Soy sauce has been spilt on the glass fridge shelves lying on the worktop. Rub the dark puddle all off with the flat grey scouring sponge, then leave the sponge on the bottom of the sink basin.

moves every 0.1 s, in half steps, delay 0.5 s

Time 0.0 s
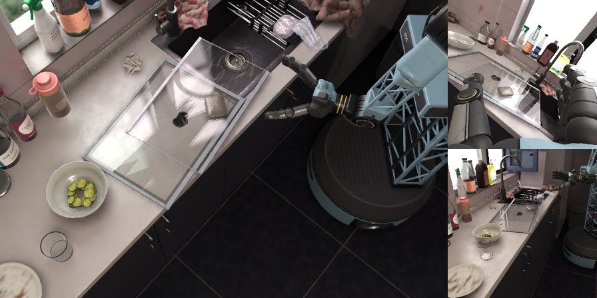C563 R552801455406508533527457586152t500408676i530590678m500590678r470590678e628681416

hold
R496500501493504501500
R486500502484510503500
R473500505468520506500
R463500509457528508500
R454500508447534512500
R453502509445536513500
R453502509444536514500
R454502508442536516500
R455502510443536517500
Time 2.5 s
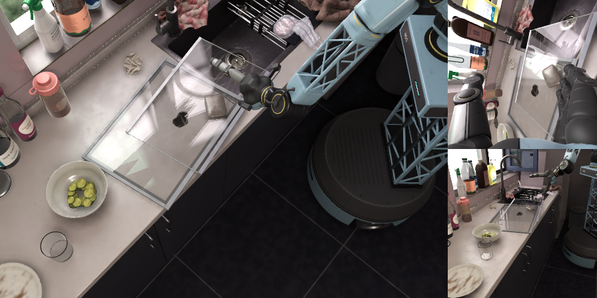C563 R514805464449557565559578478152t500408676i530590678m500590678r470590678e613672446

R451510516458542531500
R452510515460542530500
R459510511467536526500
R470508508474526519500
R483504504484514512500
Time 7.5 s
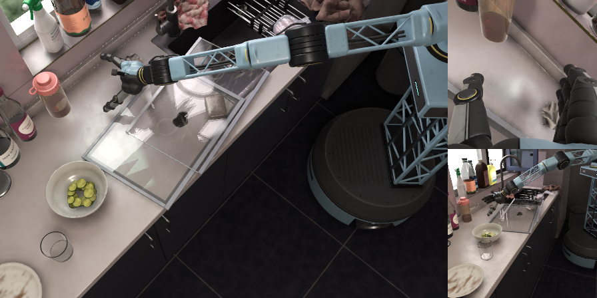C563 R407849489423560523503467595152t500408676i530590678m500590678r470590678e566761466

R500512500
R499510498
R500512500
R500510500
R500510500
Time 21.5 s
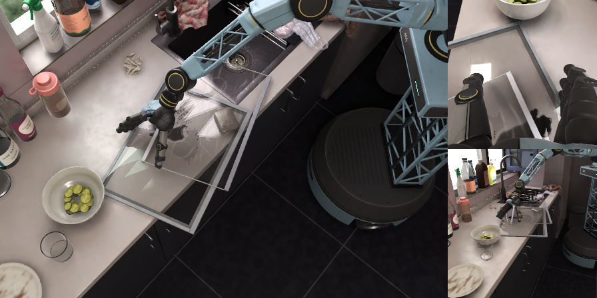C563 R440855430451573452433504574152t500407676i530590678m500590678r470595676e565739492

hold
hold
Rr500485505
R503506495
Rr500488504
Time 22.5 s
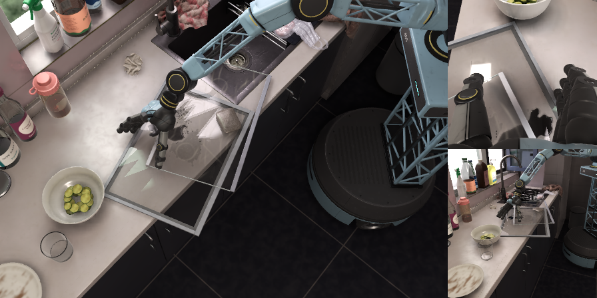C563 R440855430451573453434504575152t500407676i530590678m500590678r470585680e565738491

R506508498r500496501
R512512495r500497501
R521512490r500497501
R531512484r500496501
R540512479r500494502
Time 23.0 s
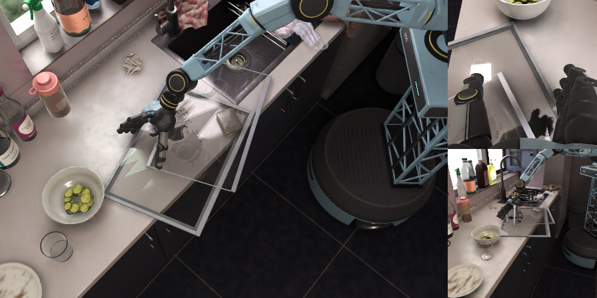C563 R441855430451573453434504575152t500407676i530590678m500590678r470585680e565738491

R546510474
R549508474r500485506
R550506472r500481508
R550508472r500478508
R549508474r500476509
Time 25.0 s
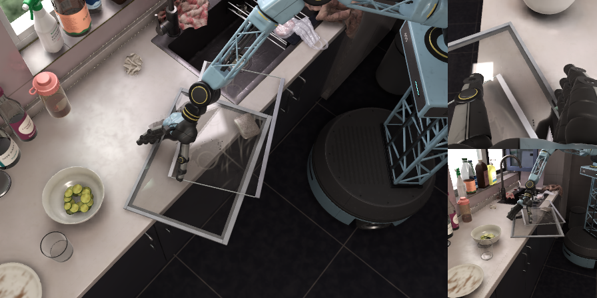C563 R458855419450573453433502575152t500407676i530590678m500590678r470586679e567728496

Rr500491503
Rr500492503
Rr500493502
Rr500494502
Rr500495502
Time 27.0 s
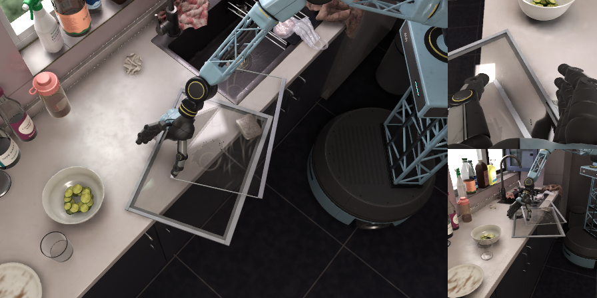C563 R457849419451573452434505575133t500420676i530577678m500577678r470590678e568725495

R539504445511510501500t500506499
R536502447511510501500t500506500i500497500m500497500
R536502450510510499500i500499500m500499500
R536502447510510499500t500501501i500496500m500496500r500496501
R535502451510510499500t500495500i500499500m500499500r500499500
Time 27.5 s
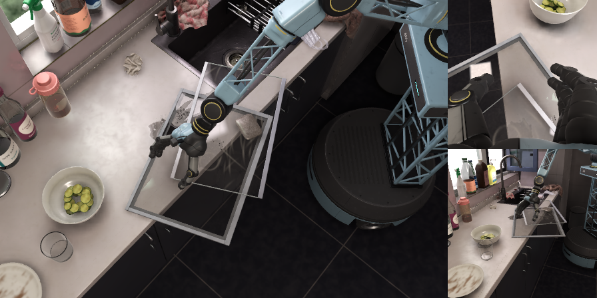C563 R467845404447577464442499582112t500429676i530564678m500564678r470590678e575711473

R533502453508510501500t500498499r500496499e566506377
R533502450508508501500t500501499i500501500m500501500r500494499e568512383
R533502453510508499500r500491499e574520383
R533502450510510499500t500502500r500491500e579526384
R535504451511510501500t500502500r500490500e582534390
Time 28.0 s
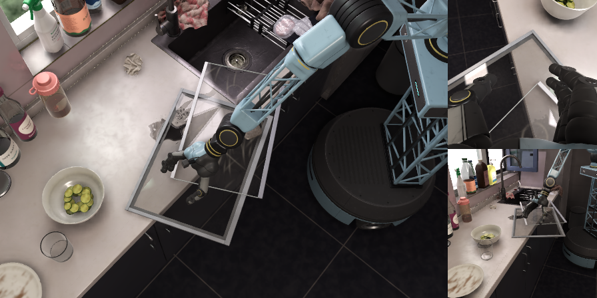C563 R476846391445580474449492586102t500434676i530560678m500560678r470588679e586707445

R538504449511510501500r500490500e586540391
R542504445511510501500t500502500r500489500e588546397
R543504439511512501500t500502500r500489500e589554402
R546508434513514500500t500505500i500497500m500497500r500498500e593566406
R551512427514514501500t500515500i500492500m500492500r500495501e597580408
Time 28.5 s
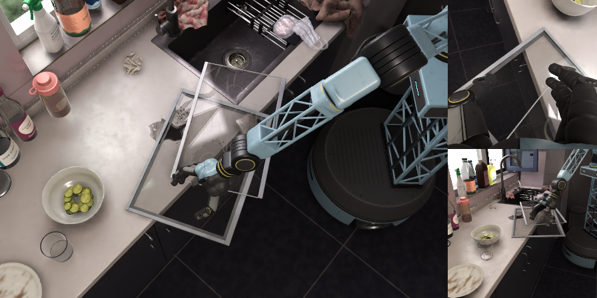C563 R484847380444581484455487589103t500434676i530560678m500560678r470577678e602710417

R550520433514512501500t500501500i500501500m500501500r500497500
R534536457508508501500r500496500
R517546486504506502500
R504548502
R504534502500500500500
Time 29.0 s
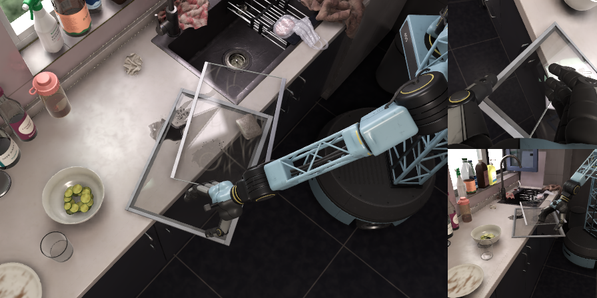C563 R494848365443582497464478591098t500438676i530559678m500559678r470564678e622721393

R500516503
hold
hold
hold
hold
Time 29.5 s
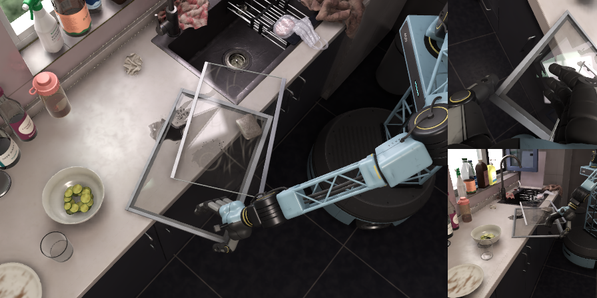C563 R501857358443582505470473591099t500438676i530560678m500560678r470561678e634736382

hold
hold
hold
R500498503
hold
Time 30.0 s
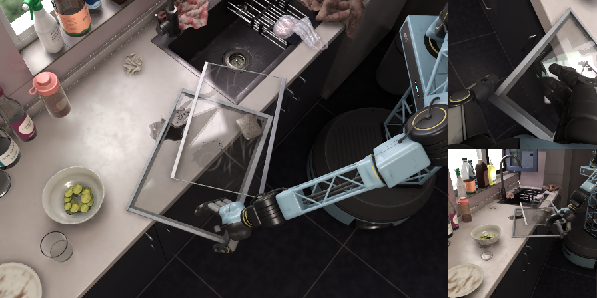C563 R501858358443582505469473591099t500438676i530560678m500560678r470561678e633737382

hold
hold
R500502503
R500504506
R501508510503500500500
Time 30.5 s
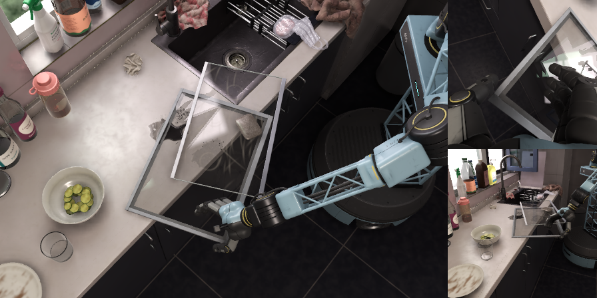C563 R501858358443582505469473591099t500438676i530560678m500560678r470561678e633737382

R501508507
R501510504
R500510503
R500514503
R500500500
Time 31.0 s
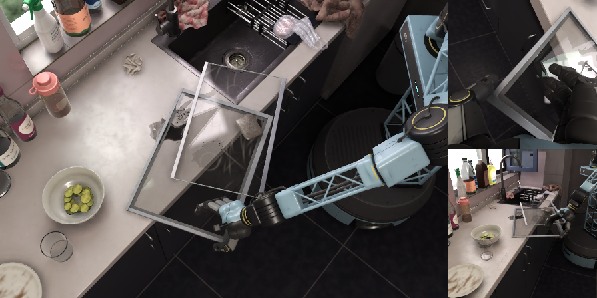C563 R501859359443582505469473591099t500438676i530560678m500560678r470561678e633737382

R501498502
hold
hold
hold
hold
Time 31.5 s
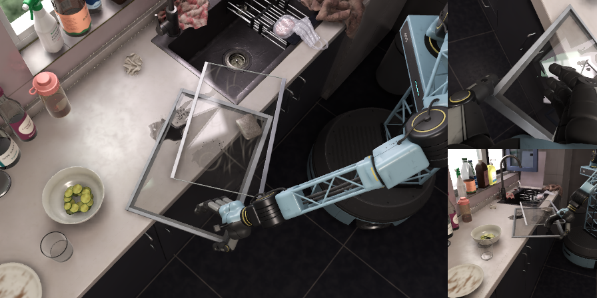C563 R501860360443582506469472591099t500438676i530560678m500560678r470562678e633739382

R501504502
R501508504499500498500
R504512507
R506516513
R513516518497498500500
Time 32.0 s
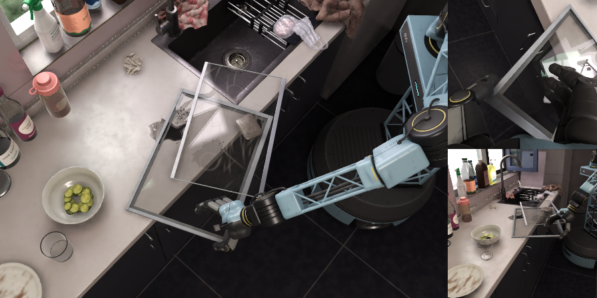C563 R501860360443582506469472591099t500438676i530560678m500560678r470561678e633739382

R517512525r500498500
R519510528497496497500r500497500
R519510531497496497500t500504500r500497501
R517510532t500506501r500496501
R520510533497496497500t500507501
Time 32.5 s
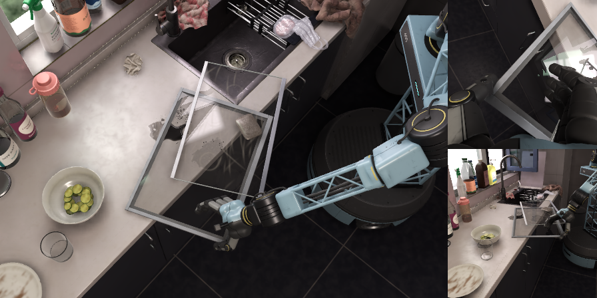C563 R501861361443582506469472591101t500436676i530560678m500560678r470562678e633739382

R518512530497494497500t500509501r500495501
R514510525t500510501
R509512519t500511501r500493502
Rt500512501
Rt500506500i500498500m500498500r500495501
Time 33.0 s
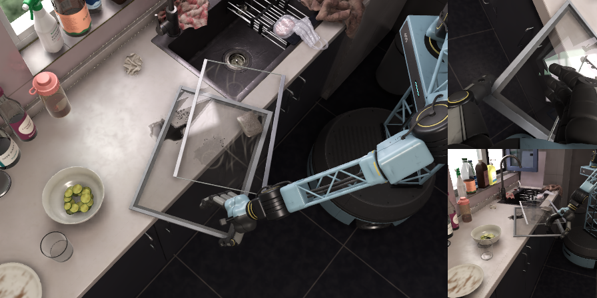C563 R505861365442582505468472590105t500432675i530560678m500560678r470563677e634734382

R499510508t500507500i500497500m500497500
Rt500509500i500495500m500495500r500492500
R502510509
R510510512497496500500t500506501i500499501m500499501r500492501
R520510517497494500500t500504500i500501500m500501500r500493501
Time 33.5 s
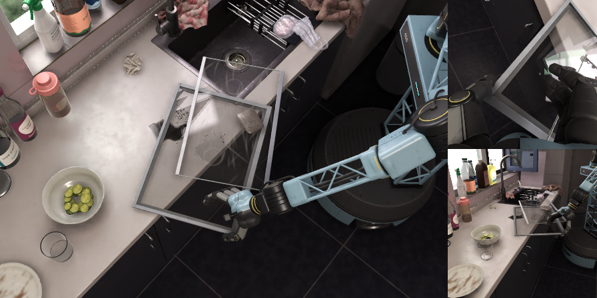C563 R508861368443582504466472590102t500435676i530560678m500560678r470565678e634730383

R531508521497492500500t500503500i500502500m500502500
R542510527497490497500t500502500r500494501
R552510529497488497500i500502500m500502500r500495501
R556510534497488497500t500501500
R560510536497486497500
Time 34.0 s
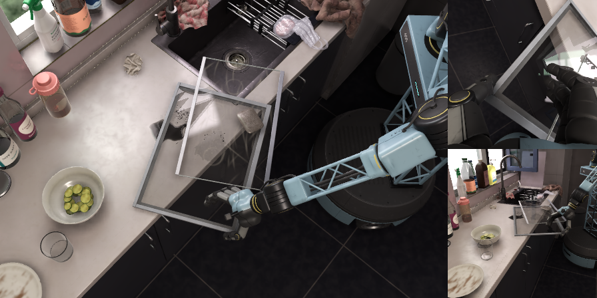C563 R509861369442582503465472589096t500436676i530556678m500556678r470566677e634729384

R561510537497484497500
R560510538499484496500
R560510538499484496500
R558510540499486496500
R559508541499486496500
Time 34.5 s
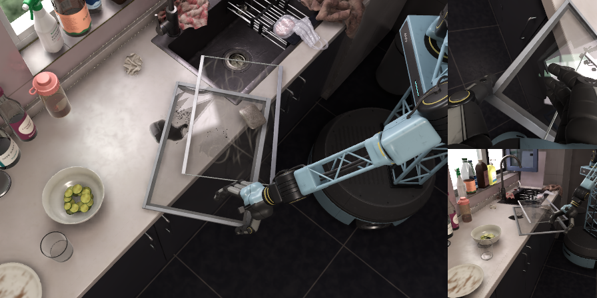C563 R519861374442581499459472587100t500435676i530558678m500558678r470567677e634719387

R558508542499486496500
R556508544497484497500t500503501
R555508545497484497500
R553508546497484497500e462468548
R549506542499486496500t500505500i500499500m500499500r500493501e465474546
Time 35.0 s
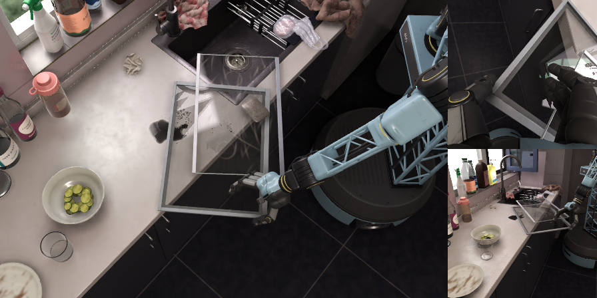C563 R532862382442581493450472582101t500435676i530559678m500559678r470567677e631706395

R551508543499486496500t500506500i500498500m500498500r500492501e466478543
R549508545497486497500t500506500e464482541
R546508547497486497500
R544508544499488496500
R537508540499490496500t500503500r500492501
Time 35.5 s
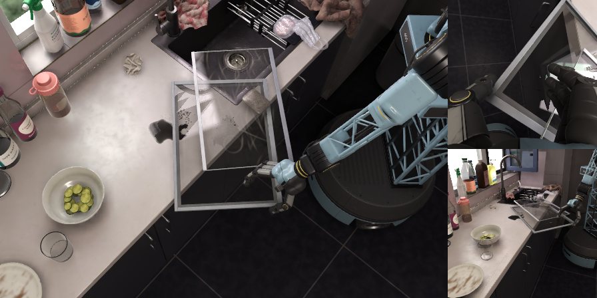C563 R545862391443581486441472575100t500435676i530559678m500559678r470567677e626698404

R532508533497492497500t500502500i500501500m500501500
R525508529497494497500t500501500r500493501
R518508524497496497500t500499500
R512508516i500501500m500501500
R506508510499498496500m500502500r500494501
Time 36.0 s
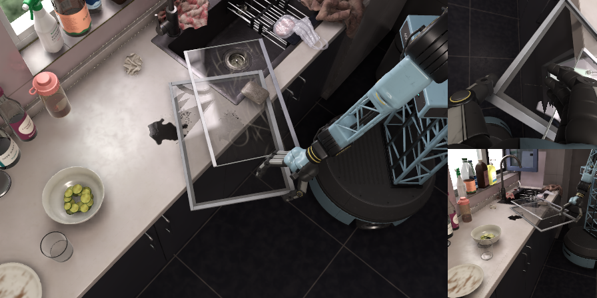C563 R555861400445582481433471568096t500438676i530557678m500557678r470568677e621693411

Ri500502500
Rt500499500
R504510505497500497500t500500501i500501500
Rt500502500i500499500m500499500r500493501
Rt500503500
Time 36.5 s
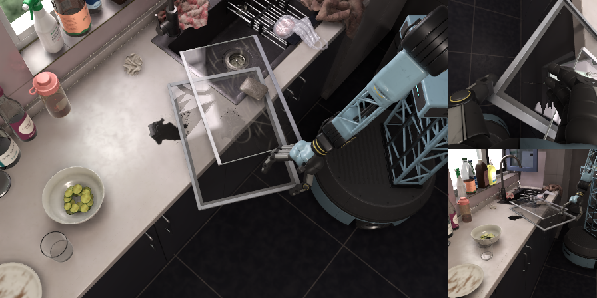C563 R560861405446581478430471566097t500437676i530558678m500558678r470568677e619691414

R502508506t500503500
R503502503t500495502i500507501m500507501r500499502
R503494500t500480502i500518502m500518502r500512502
R502484496t500475501i500524501m500524501r500517502
R501472492t500476498i500524499m500524499
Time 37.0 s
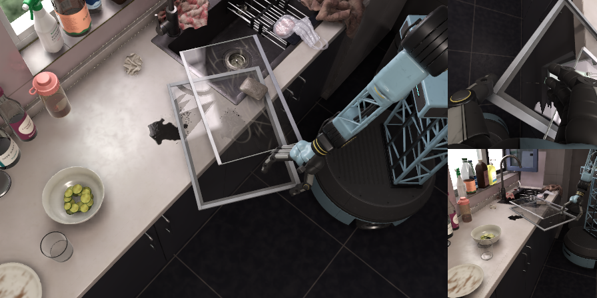C563 R560861405446582478430471565098t500437676i530559678m500559678r470568677e619691414

R490462485497494497500t500486498i500515498m500515498r500510499
R475462477497488497500r500506498
R448474474497480497500t500497499r500504499
R433490471498474494500
R424498470498470494500r500501500e430508571
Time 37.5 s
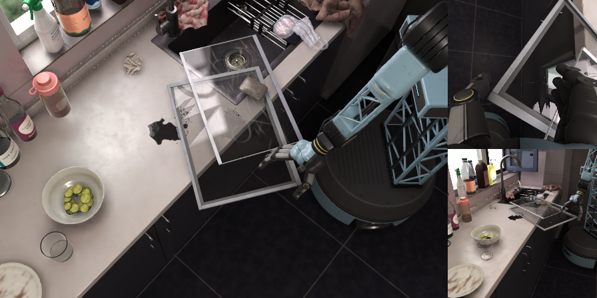C563 R560859404447582478430472565139t500418678i530580680m500580680r470582680e619690415

R427500473498472494500e431512573
R435500474498472494500e429516580
R438500477496476495500e427518590
R442500482496478495500
R449500481497480497500
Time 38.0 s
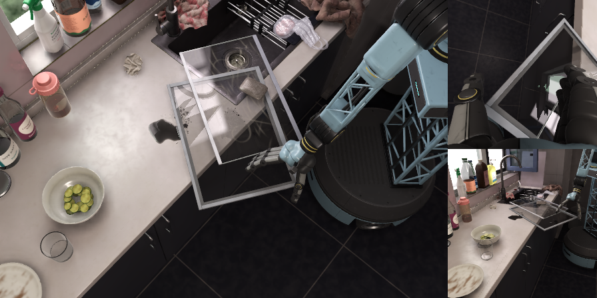C563 R550853398454583469420476555152t500408676i530590678m500590678r470590678e614684427

R452500481497480497500
R455500481497480497500
R454500484496482495500
R457500484496482495500
R456502483497482497500
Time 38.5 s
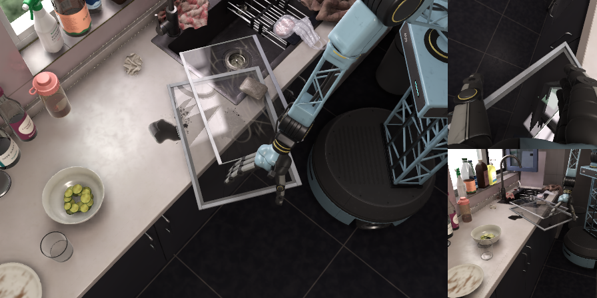C563 R535853391465584459409480537152t500407676i530590678m500590678r470590678e598688446

R452500481497482497500
R446500478496480495500e440606618
R441500477496478495500e447616601
R439502476496476495500e457616569
R440508473496474495500e466612540
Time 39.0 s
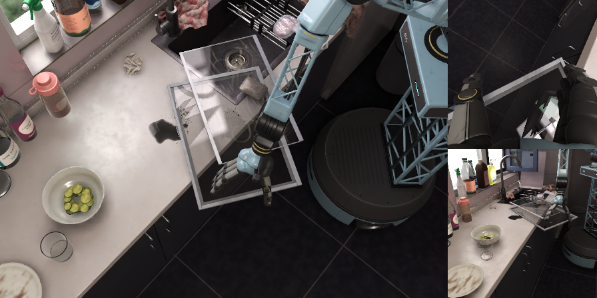C563 R524853387474584453404483522152t500407676i530590678m500590678r470590678e582698470

R449518478496480495500
R471526488497488497500
R493526495
hold
hold
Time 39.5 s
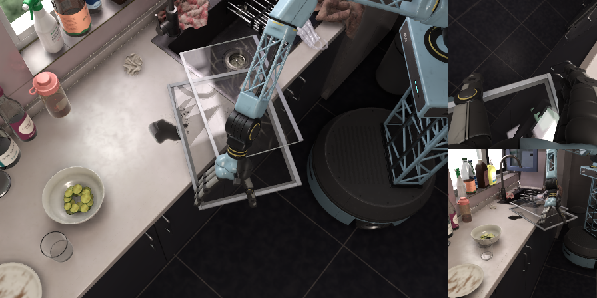C563 R510853381486584448401486504152t500407676i530590678m500590678r470590678e569723495

R500500500
hold
hold
hold
hold
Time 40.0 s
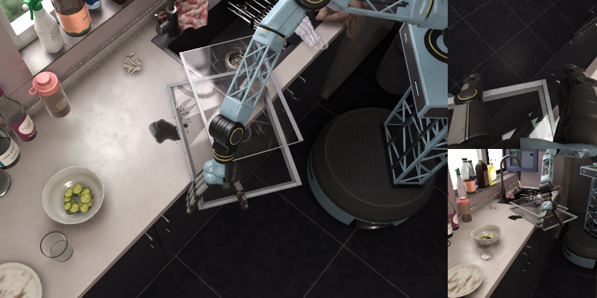C563 R504858379492584446401488496152t500407676i530590678m500590678r470590678e565738497

R502500499
hold
hold
hold
R506510500
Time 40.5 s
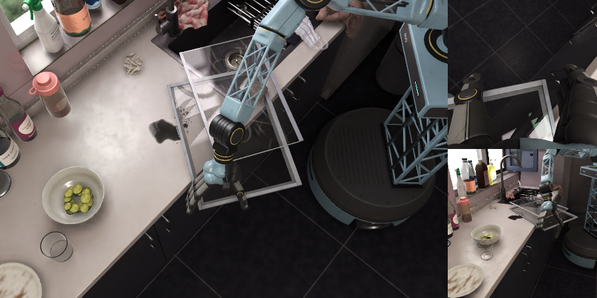C563 R504858379492584446401488497152t500407676i530590678m500590678r470590678e565738496

R510520502
R512524505
R512520511501500502500
R516512518
R518506524501502502500
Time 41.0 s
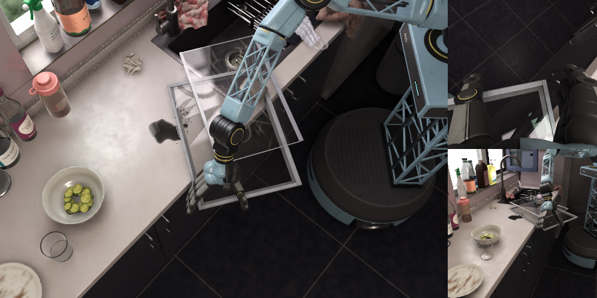C563 R505858378491584446401488497152t500407676i530590678m500590678r470590678e565737496

R521504537502504499500
R525502547503506500500
R531502555504506499500
R538502557504506499500r500496502
R546502556506508498500r500495502
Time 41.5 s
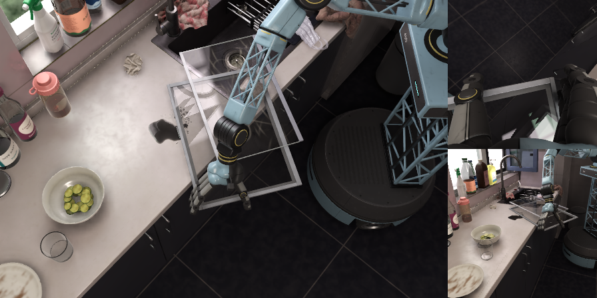C563 R508863380491584447401487496152t500408676i530590678m500590678r470592678e565738496

R549502550506510498500r500494503
R556502544506510498500r500492503
R560502538505510496500r500491503
R563502533505510496500
R565502529505510496500r500491503
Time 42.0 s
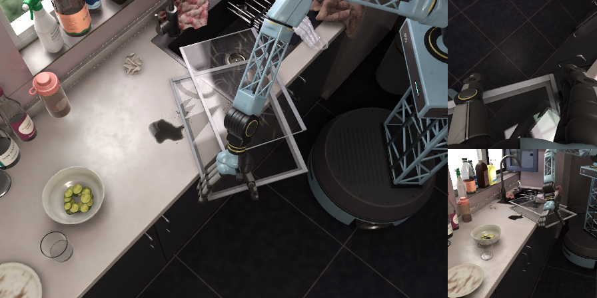C563 R515863391489585449401486499152t500407676i530590678m500590678r470595676e568729500

R566502522506510498500
R568500518506510498500r500491504
R569500509505510496500
R569500506505508496500
R569502501503508497500r500491503
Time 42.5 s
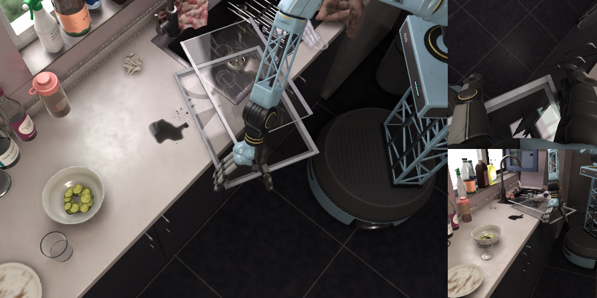C563 R528863399487587453401487503152t500407676i530590678m500590678r470593677e572715498

R570502498503508497500
R569502494e534464423
R563502493502506499500r500492503e531470428
R554502493e526478441
R544502493502506499500r500493503e520484456
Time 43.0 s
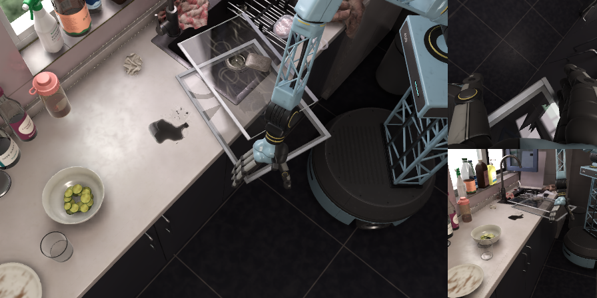C563 R544863402486589457401488507152t500407676i530590678m500590678r470591678e579701484

R534500494500504497500e517490467
R526498493e513492478
R514482485e513484491
R503464485e515474508
R488440508500504500500r500498501e520458544
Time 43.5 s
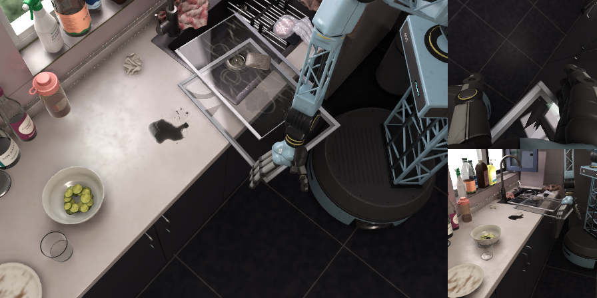C563 R558863401484589458401487511152t500407676i530590678m500590678r470590678e586693467

R477430538500506500500r500505498e520450575
R478436551500506500500r500506498e517458581
R483454538r500505498e511470565
R492478518e503486537
R495492507e500496516
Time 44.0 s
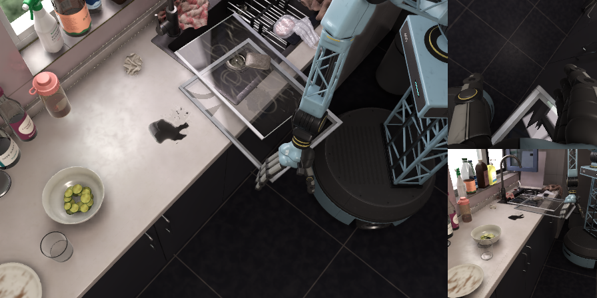C563 R562859398484590459401488512152t500407676i530590678m500590678r470584681e590689463

Re498500504
hold
hold
Ri500502499r500502499
Ri500511495r500511495
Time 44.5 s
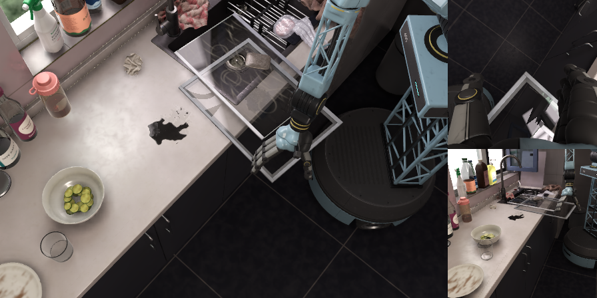C563 R558847406483590459402488515152t500407676i530590678m500590678r470590678e594680477

Ri500523487r500523487
Ri500523487r500523487
Ri500516490r500516490
Ri500514490r500514490
Ri500510492r500510492
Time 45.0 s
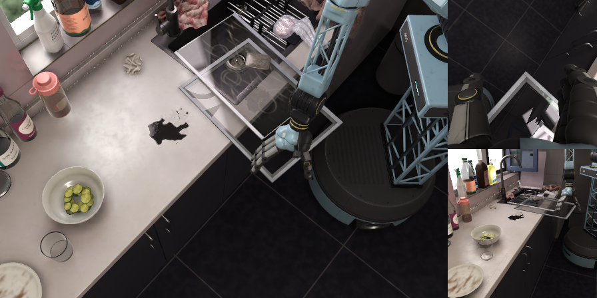C563 R558847406483590459402488515152t500407676i530591678m500590678r470591678e594680478

hold
hold
R499500520499508498500t500504500m500497500
R495498544499518498500t500507500m500493500
R492496570497526500500t500510500m500490500
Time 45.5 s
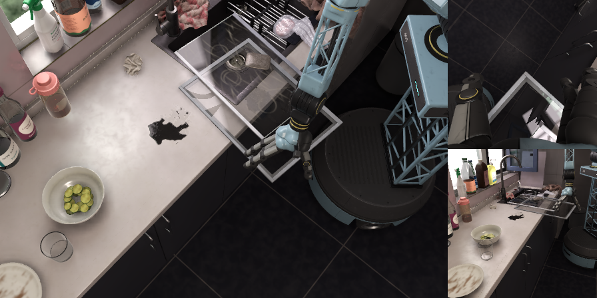C563 R558847406483590459402488515152t500407676i530620661m500590678r470621661e594680478

R491494582497530500500t500510499m500490499
R492496592497534500500t500510499m500490499
R489496594499536498500t500508500m500490500e519480518
R490496596499536498500t500507500m500490500e517482520
R489496594497536500500t500506500m500489500e514484522
